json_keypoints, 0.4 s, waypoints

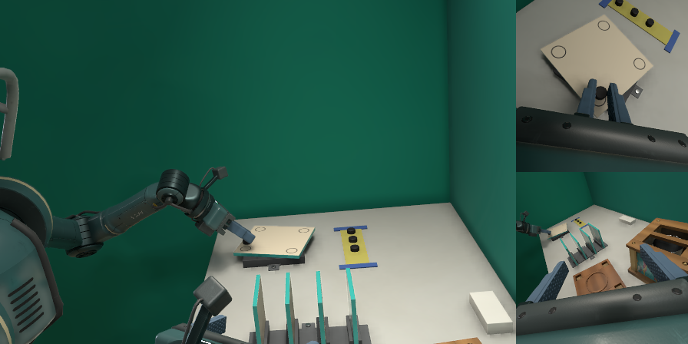R 435 -337 232, 63 72 -29, 74 -67 -5, 110. L 518 355 57, 70 12 -71, 18 -98 1, 18. Base. Camera 358 -950 625, 15 94 -31, 98 -19 -11
{"right": {"points": [359.4, -423.5, 266.1, 387.3, -293.6, 235.0, 483.5, -380.8, 228.6]}, "left": {"points": [434.0, 341.0, 142.3, 521.0, 336.4, 57.6, 514.3, 373.9, 57.2]}, "base": [0.0, 0.0, 0.000]}

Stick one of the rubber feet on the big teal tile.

{"right": {"points": [359.3, -423.5, 266.3, 387.2, -293.5, 235.1, 483.4, -380.8, 228.7]}, "left": {"points": [429.3, 338.8, 128.0, 517.2, 329.4, 43.5, 508.7, 376.7, 43.0]}, "base": [-0.1, 0.1, 0.000]}
